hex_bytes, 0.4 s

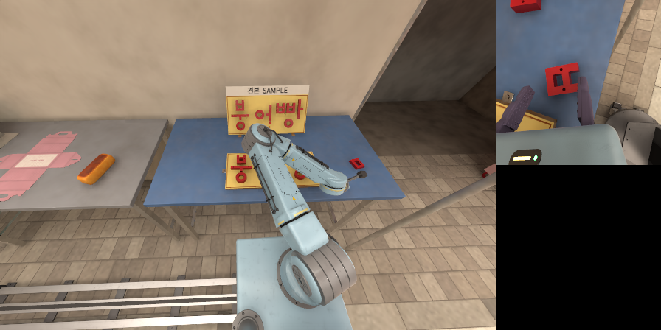R 450 664 399, 66 68 32, 43 -1 -90, 70. Camera 1515, 0 78 62, 100 0 0

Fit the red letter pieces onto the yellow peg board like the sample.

71D8018DB7F680080908B
